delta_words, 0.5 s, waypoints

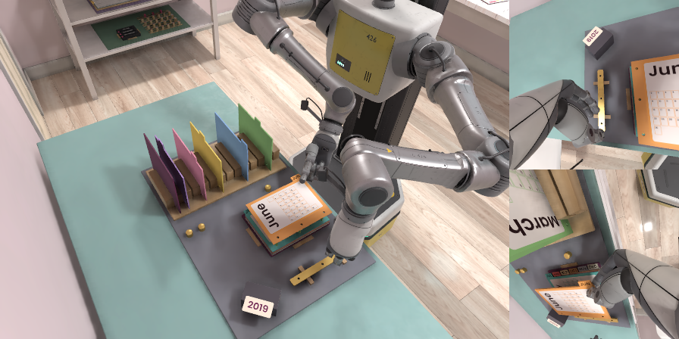R 134 783 661, -41 13 -90, -1 99 15, 0, tips 18 46 133, 18 57 135, 7 48 68, -12 46 60. L 203 759 471, 24 83 50, 34 -56 76, 32, tips 15 -27 134, 25 -75 135, 7 -75 135, -11 -44 71. Base. Camera 853, 0 75 67, 100 -1 0

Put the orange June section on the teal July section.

R down 5 tipaway 1 tipleft 1t503538478i509458470m500500500 L right 0 tipaway 0 open 1t500500500i500500500m500499500r500500500 B500500500
